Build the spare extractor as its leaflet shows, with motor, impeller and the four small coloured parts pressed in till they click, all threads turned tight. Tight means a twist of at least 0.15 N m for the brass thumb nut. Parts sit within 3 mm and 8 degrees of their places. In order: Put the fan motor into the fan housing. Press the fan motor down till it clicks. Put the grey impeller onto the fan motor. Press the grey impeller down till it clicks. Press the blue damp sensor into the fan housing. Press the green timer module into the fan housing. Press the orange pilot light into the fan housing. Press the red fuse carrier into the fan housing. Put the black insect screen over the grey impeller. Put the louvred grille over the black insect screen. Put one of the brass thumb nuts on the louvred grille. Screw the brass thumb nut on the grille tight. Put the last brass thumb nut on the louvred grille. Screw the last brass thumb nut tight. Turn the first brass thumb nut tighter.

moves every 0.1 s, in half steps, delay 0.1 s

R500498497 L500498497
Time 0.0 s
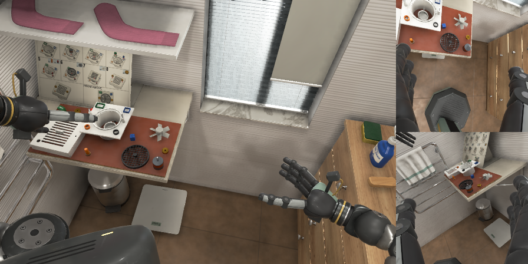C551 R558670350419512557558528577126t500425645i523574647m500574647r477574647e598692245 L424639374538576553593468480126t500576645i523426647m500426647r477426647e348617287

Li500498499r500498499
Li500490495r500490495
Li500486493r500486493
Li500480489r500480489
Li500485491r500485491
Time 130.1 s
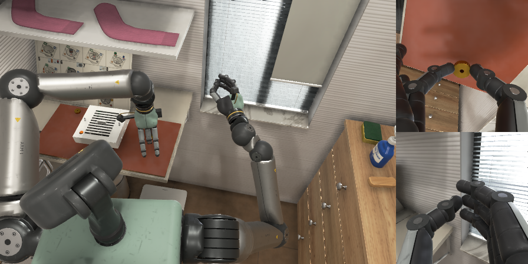C551 R526679457472491595596492528000t500492644i523502646m500506647r477502646e570743344 L461714422500600500476500597020t500520645i523422645m500483646r477416643e397626386

L477480503500424500500e490490490
L477482503500424500500e487494493
L475482504500424500500e488490489
L477482506502426499500e490490490
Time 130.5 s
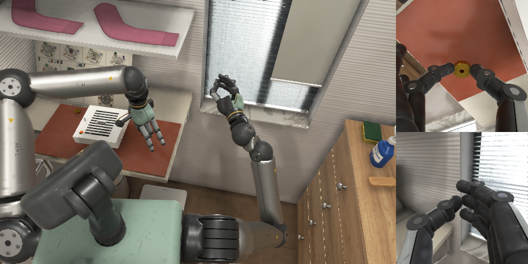C551 R526679457472491595596492528000t500492644i523502646m500506647r477502646e570743344 L456711424500600500427500568020t500520645i523422645m500483646r477416643e394624384

L477480503502426499500e490490490
L477480503500424500500e491492492
L477482503500426500500e491494495
L475482504500426500500e492490491
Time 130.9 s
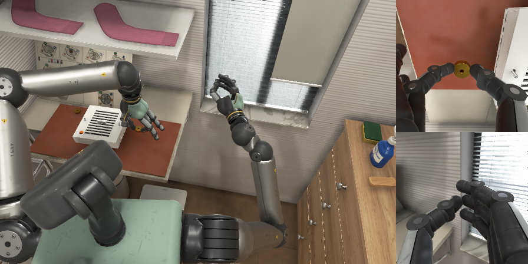C551 R526679457472491595596492528000t500492644i523502646m500506647r477502646e570743344 L452707425500600500402500518020t500520645i523422645m500483646r477416643e391621381

L475482504500424500500e491492489
L475480504502424499500e493488485
L474480506500424500500e490494490
L474478503500424500500e493490488
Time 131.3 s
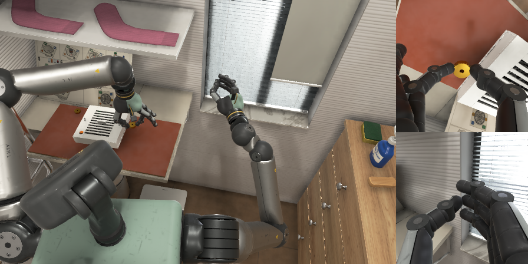C551 R526679457472491595596492528000t500492644i523502646m500506647r477502646e570743344 L447703427500600500408500462020t500520645i523422645m500483646r477416643e388619378

L473480504500424500500e491492489
L471478505500426500500e491492489
L471476505502426499500e493490488
L469476507502426499500e490494490
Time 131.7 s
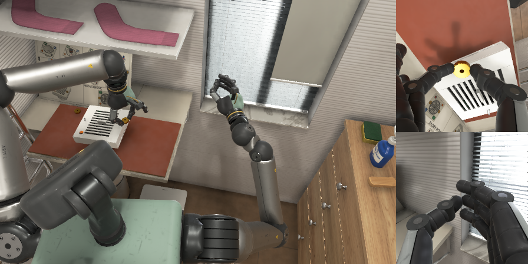C551 R526679457472491595596492528000t500492644i523502646m500506647r477502646e570743344 L441698429500600500443500418020t500520645i523422645m500483646r477416643e386617376

L467478506500428500500e489496493
L471490505500444500500e494496492
L480502504500462500500e493500498
L487504500500480500500e497504503
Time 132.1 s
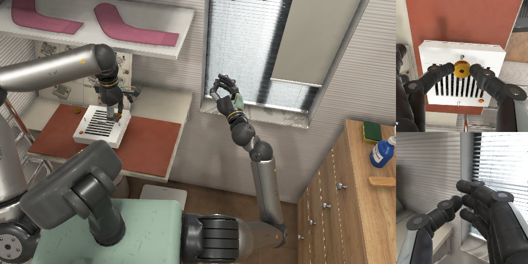C551 R526679457472491595596492528000t500492644i523502646m500506647r477502646e570743344 L435696430500600500488500401020t500520645i523422645m500483646r477416643e384615374

hold
hold
hold
L500512497
L503524497
